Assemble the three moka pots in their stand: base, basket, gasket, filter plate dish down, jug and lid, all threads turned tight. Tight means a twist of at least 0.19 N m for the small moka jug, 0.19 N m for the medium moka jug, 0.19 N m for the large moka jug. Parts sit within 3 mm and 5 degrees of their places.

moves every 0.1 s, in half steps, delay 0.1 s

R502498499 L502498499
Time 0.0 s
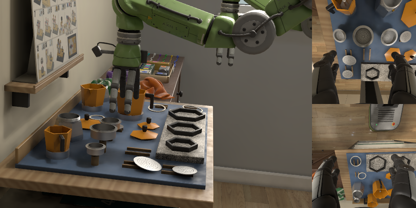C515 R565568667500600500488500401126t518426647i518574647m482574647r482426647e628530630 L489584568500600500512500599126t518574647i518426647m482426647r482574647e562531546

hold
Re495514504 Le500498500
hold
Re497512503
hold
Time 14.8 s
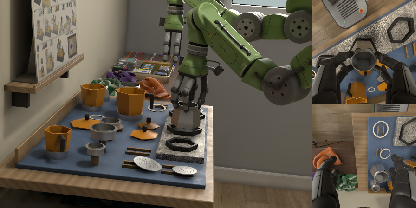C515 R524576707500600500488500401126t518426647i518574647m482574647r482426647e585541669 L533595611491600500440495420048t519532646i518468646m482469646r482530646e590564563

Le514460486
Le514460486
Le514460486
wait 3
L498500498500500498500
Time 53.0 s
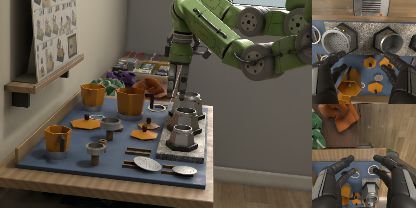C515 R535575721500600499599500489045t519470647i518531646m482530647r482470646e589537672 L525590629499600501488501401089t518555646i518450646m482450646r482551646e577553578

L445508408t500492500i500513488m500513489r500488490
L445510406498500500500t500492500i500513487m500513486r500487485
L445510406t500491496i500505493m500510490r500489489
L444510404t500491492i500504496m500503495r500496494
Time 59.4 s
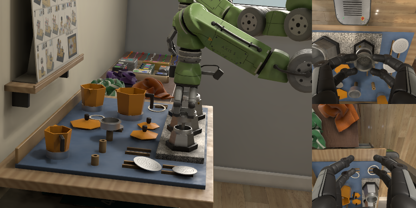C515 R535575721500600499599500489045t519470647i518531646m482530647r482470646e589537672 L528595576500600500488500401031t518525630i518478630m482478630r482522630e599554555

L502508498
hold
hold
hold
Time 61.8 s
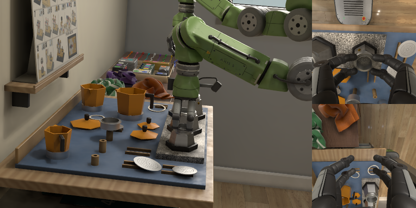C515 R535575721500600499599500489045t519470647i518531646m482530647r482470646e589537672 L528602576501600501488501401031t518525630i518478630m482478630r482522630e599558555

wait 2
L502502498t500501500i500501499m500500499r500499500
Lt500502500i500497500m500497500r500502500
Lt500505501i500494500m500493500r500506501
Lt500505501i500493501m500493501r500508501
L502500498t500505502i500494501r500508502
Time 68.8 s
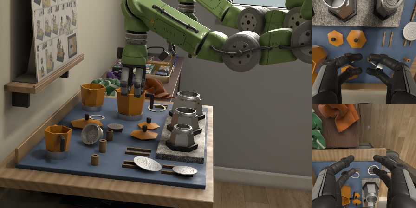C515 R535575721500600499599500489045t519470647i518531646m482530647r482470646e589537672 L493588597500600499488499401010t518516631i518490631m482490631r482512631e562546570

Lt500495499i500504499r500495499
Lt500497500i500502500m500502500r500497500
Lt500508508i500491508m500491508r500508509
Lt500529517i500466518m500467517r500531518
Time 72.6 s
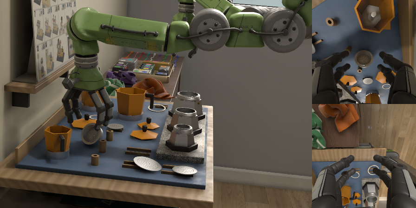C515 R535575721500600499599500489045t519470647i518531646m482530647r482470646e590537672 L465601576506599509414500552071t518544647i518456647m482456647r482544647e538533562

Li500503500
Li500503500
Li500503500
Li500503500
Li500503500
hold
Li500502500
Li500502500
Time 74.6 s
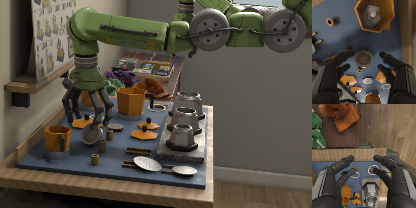C515 R535575721500600499599500489045t519470647i518531646m482530647r482470646e589537672 L464601576506599509414500552058t518544647i518470647m482456647r482544647e538533562

hold
Li500503500
hold
L502500500i500503500
L504510500i500503500
L506520501
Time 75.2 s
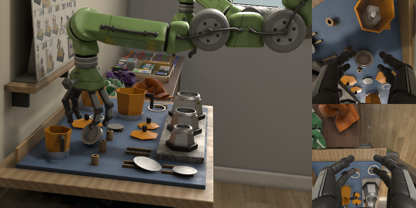C515 R535575721500600499599500489045t519470647i518531646m482530647r482470646e589537672 L464601576505599509414500552053t518544647i518474647m482456647r482544647e538533562

L506530503500498500500i500503500
L504532504
L504532502i500503500
L504528502
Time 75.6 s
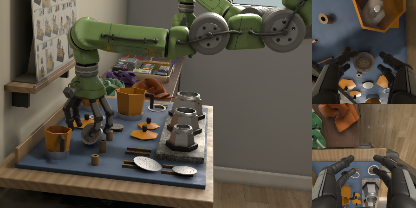C515 R535575721500600499599500489045t519470647i518531646m482530647r482470646e589537672 L465607577506599509414500551050t518544647i518477647m482456647r482544647e538536562

L504522500
L502514500500500502500
hold
hold
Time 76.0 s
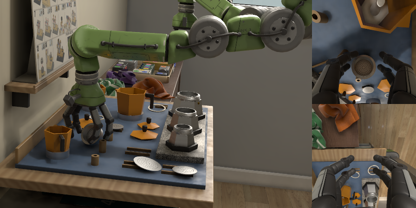C515 R535575721500600499599500489045t519470647i518531646m482530647r482470646e589537672 L465612577505599509414500551049t518544647i518479647m482456647r482544647e538538562

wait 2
Lt500495500i500496500m500505500r500495500
Lt500489500m500511500r500489500
Lt500488500m500512500r500488500
Lt500488500m500512500r500488500
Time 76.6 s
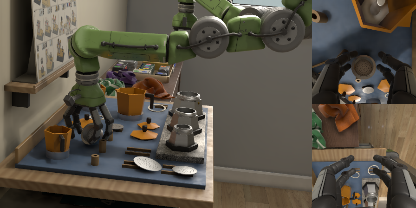C515 R535575721500600499599500489045t519470647i518531646m482530647r482470646e589537672 L465612577505599509414500551046t518539647i518476647m482461647r482540647e538538562

Lt500498499i500502499m500502499r500498499
Lt500497498i500511497m500506498r500494498
Lt500497498i500514496m500510497r500490497
Lt500496499m500510498r500490498
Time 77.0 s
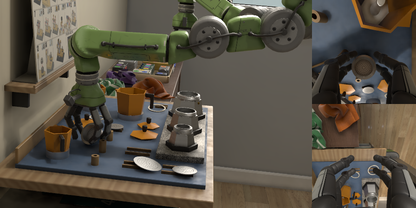C515 R535575721500600499599500489045t519470647i518531646m482530647r482470646e589537672 L465612577505599509414500551036t518530646i518478646m482466647r482534646e538538562

hold
Li500502500
hold
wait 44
L504476498
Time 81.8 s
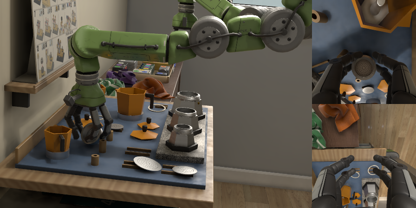C515 R535575721500600499599500489045t519470647i518531646m482530647r482470646e589537672 L465612577505599509414500551021t518526645i518489644m482467646r482533646e538538562

L504452498
L502426500
L510416503498500500500
L532424514491504509500
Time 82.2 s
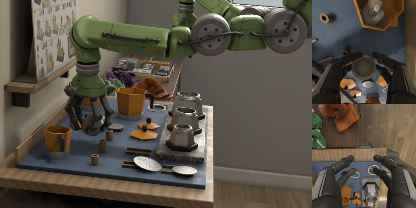C515 R535575721500600499599500489045t519470647i518531646m482530647r482470646e589537672 L465603577505599509414499551021t518526645i518489644m482467646r482533646e539536562

L560442527484506516500
L579460537478508519500
L586470542474508521500
L588480544473510523500
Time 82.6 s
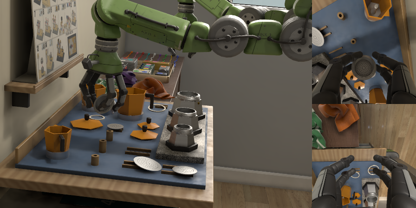C515 R535575721500600499599500489045t519470647i518531646m482530647r482470646e589537672 L475590582494600499416496554021t518526645i518489644m482467646r482533646e553537565

L588482542473510523500
L587482540472508521500
L586482542472508521500
L586482542472508521500e567514502
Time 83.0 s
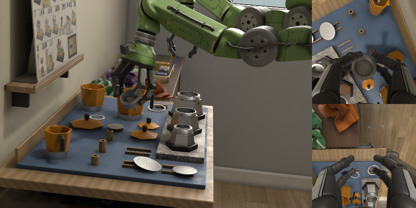C515 R535575721500600499599500489045t519470647i518531646m482530647r482470646e589537672 L492586590477595481421492560021t518526645i518489644m482467646r482533646e574542568

L588482542472508519500e557514501
Re500498500 L588482542470508520500e547518503
L588482542470508520500e539508503
L587482540470506520500e533504506
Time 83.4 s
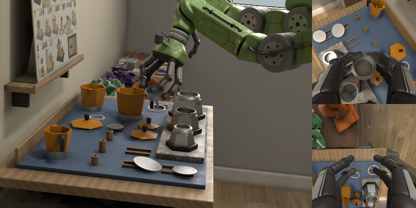C515 R535575721500600499599500489045t519470647i518531646m482530647r482470646e589537672 L509581599461585465426493566021t518526645i518489644m482467646r482533646e587546568

L585484540470506520500e525498511
L581504537470506520500e520498514
L570524534474504517500
L543546519485502510500
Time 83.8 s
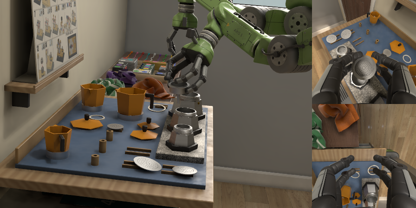C515 R535575721500600499599500489045t519470647i518531646m482530647r482470646e589536672 L526578607447569451430497571021t518526645i518489644m482467646r482533646e593546569

L517558506
L504550498
L502534496
L502518498
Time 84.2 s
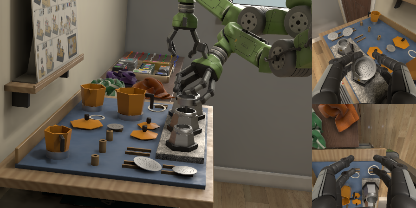C515 R535575721500600499599500489045t519470647i518531646m482530647r482470646e589536672 L531588610444563447430498572021t518526645i518489644m482467646r482533646e594549571

L502506498
hold
L502500498
hold
hold
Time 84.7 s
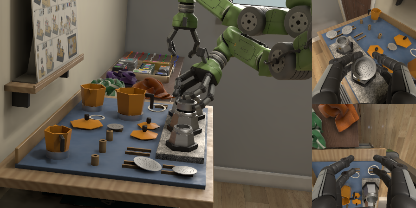C515 R535575721500600499599500489045t519470647i518531646m482530647r482470646e589536672 L531591610444564447430498572021t518526645i518489644m482467646r482533646e594551571

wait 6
L502498496
hold
hold
hold
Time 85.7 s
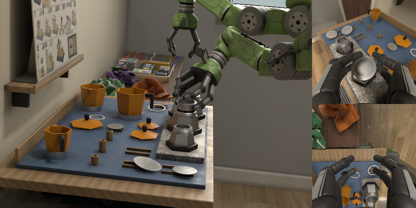C515 R535575721500600499599500489045t519470647i518531646m482530647r482470646e589536672 L531591609444564447430498572021t518526645i518489644m482467646r482533646e594551570

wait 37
L504502500489500509500
L506502501482500516500
L506502501486500514500
L504502500
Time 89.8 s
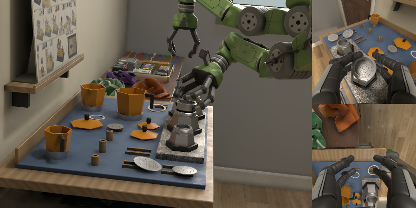C515 R535575721500600499599500489045t519470647i518531646m482530647r482470646e589536672 L531591610440555442430499572021t518526645i518489644m482467646r482533646e594551572

L502504498
L502506496
L504504498
L504500500502500500500
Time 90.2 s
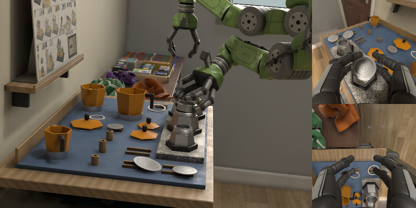C515 R535575721500600499599500489045t519470647i518531646m482530647r482470646e589536672 L531592610439554442430499572021t518526645i518489644m482467646r482533646e594551573

L502500500506500497500
L500504498509500493500
L499506494509500491500
L499504494509500491500
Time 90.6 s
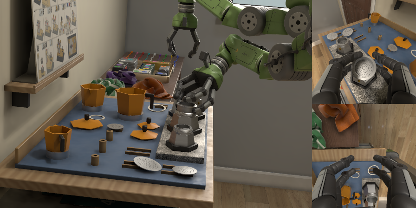C515 R535575721500600499599500489045t519470647i518531646m482530647r482470646e589536672 L531593610441558444430499572021t518526645i518489644m482467646r482533646e594552572

L500500496507500493500
hold
hold
hold
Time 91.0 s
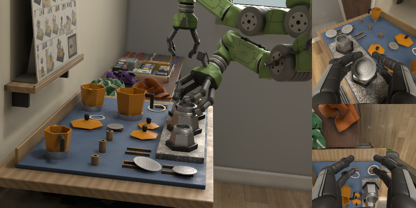C515 R535575721500600499599500489045t519470647i518531646m482530647r482470646e589536672 L531594609444563446430499572021t518526645i518489644m482467646r482533646e594552571

L502500498
L502502496
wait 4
L500502498t500501500i500498500m500508499r500492499
L500504498t500505501i500488502m500503500r500497500
L502506498t500511501i500477503m500497500r500503500
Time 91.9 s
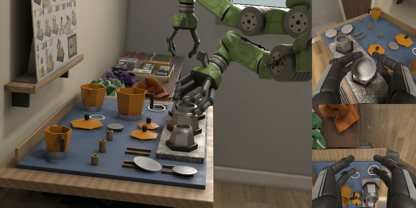C515 R535575721500600499599500489045t519470647i518531646m482530647r482470646e589536672 L531594609443563446430499572021t518526645i518489644m482467646r482533646e594552571

Lt500512501i500474502m500494500r500506500
L502508496r500507500
L500506496m500496500
L502504498m500499500
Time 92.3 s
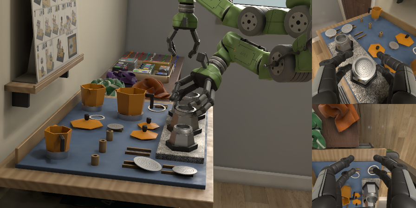C515 R535575721500600499599500489045t519470647i518531646m482530647r482470646e589537672 L531595609444563446430499572058t518539646i518464646m482461646r482539646e594552571

Lr500500501
hold
hold
Lr500499500
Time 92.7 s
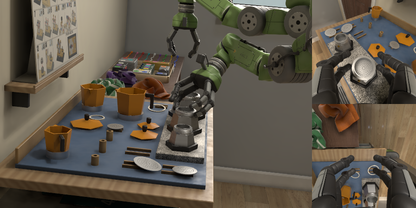C515 R535575721500600499599500489045t519470647i518531646m482530647r482470646e589536672 L531596609444563446430499572063t518540646i518461646m482460646r482540647e594553571

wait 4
L502498498
hold
hold
hold
L502496498t500505500i500494500m500495500r500505499
L502494498r500505499
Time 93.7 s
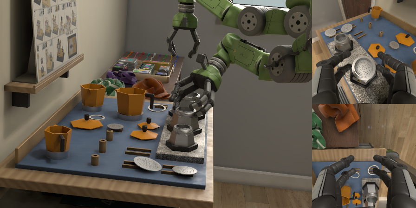C515 R535575721500600499599500489045t519470647i518531646m482530647r482470646e589536672 L531595609444563446430499572063t518540646i518460646m482460646r482540647e594553571

L502492498r500505500
L502492498t500502500
hold
hold
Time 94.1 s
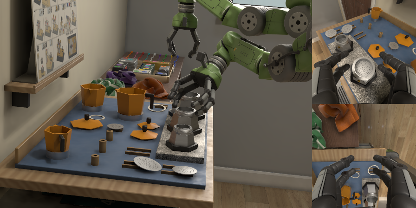C515 R535575721500600499599500489045t519470647i518531646m482530647r482470646e589536672 L531594609444563446430499572073t518545646i518455646m482456646r482545647e594552571

hold
Lt500502501i500498501m500498501r500501501
Lt500509502i500491502m500491502r500508502
Lt500518502i500482502m500481502r500518502
Lt500521501i500477500m500476500r500524500
Lt500518499i500480498m500480498r500520498
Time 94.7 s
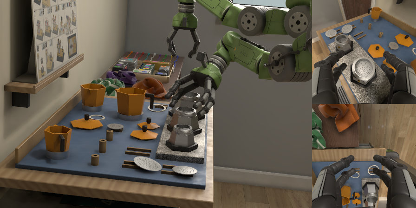C515 R535575721500600499599500489045t519470647i518531646m482530647r482470646e589536672 L531594609444563446430499572101t518559649i518442649m482442649r482558649e594552571

Lt500512498
Li500495499
Lt500502499
hold
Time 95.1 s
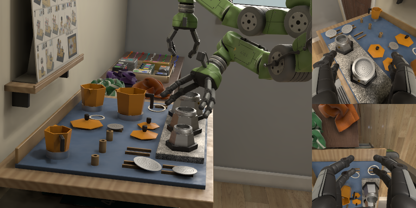C515 R535575721500600499599500489045t519470647i518531646m482530647r482470646e589536672 L531594609444563446430499572126t518574647i518426646m482427647r482573647e594552571

L507492505502500500500t500493500i500506500m500506500r500495500
L516480518510498499500t500488500i500512500m500511500r500489500
L516474532527490493500t500489500i500512500m500512500r500489500
L505482544553480486500t500491499i500511499m500511499r500490499e489494507
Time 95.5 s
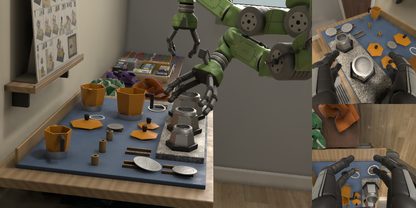C515 R535575721500600499599500489045t519470647i518531646m482530647r482470646e589536672 L533592612445566449430496571114t518565647i518435647m482435647r482565647e594551571

L494488553561474485500t500494500i500511500m500511500r500490500e483500510
L495492557553476486500t500495500i500512500m500512500r500489500
L497494561541482487500t500495500i500512500m500513500r500488500
L501496562533484488500t500493500i500512497m500512496r500489499
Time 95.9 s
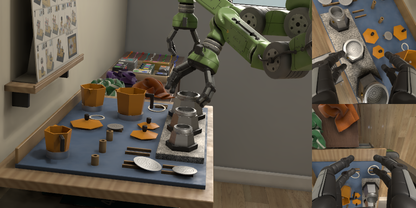C515 R535575721500600500599500489045t519470647i518531646m482530647r482470646e589537672 L533590624460586470418480553092t518556647i518449647m482449647r482553647e591551574

L503496560529486489500t500492500i500512492m500512491r500489494
L503498560527486489500t500492500i500513486m500513485r500488488
L502498550521488489500t500491497i500511487m500511488r500488485
L502498536515492492500t500491493i500510492m500510493r500489490
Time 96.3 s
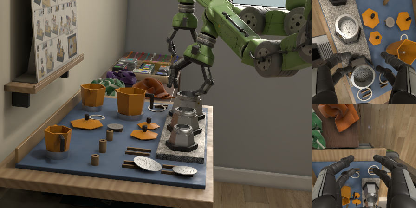C515 R535575721500600499599500489045t519470647i518531646m482530647r482470646e589537672 L533590638470594484411478540065t518547647i518466636m482467635r482536638e587552581

L502498520511496495500t500491490i500510497m500510498r500489495
L501498508t500489487i500510499m500511499r500490499
Lt500489490i500511499r500489499
Lt500491495i500505500m500505500r500494500
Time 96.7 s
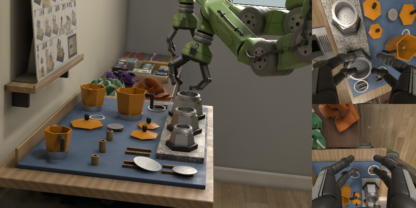C515 R535575721500600499599500489045t519470647i518531646m482530647r482470646e589537672 L533590642473596489409479536039t518533634i518478631m482479631r482524631e585552584

Lt500493498i500505500m500504500r500495500
Lt500495500r500496500 B500499500
Lt500494500r500497500 B500493500
Lt500494500 B501481500
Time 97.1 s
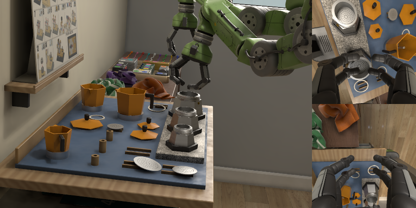C515 R535575721500600499599500489045t519470647i518531646m482530647r482470646e589537672 L533590642473596489409479536024t518524631i518484631m482483631r482517631e585552584

Lt500494500 B501467500
Lt500498499i500502499m500502499r500498499 B501456500
Lt500495497i500509496m500509496r500491496 B501451500
Lt500499499i500502499m500502499r500498499 B502452500
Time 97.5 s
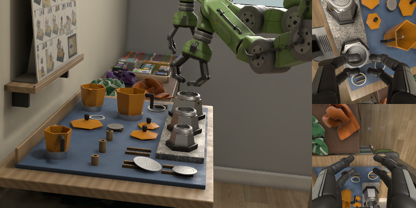C515 R536575734500600500599500489045t519470647i518531646m482530647r482470646e590537684 L534590656473596489409479536017t518518630i518485630m482485630r482515630e586552595

Lt500499501i500497501m500498501r500503501 B502459500
L501498490r500505502 B501470500
B500483500
hold
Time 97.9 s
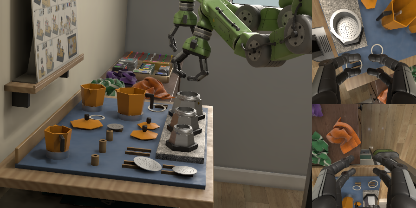C515 R537576752500600499599500489045t519470647i518531646m482530647r482470646e592537701 L536590674473596488409479536016t518516631i518485630m482485630r482515630e587552612

hold
hold
hold
hold
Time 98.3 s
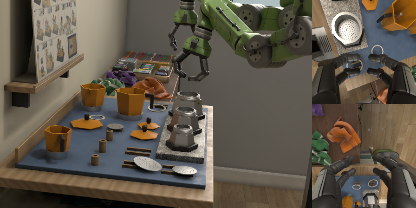C515 R537575750500600500599500489045t519470647i518531646m482530647r482470646e592537702 L536590671473596489409479536016t518516631i518484630m482485630r482516630e587552614

hold
hold
hold
hold
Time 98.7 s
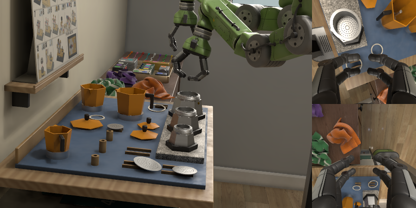C515 R537575752500600499599500489045t519470647i518531646m482530647r482470646e592537703 L536590673473596489409479536016t518516631i518484630m482485630r482516630e587552614

hold
L503516512509494495500
L506538532519488490500
L508560547528482485500
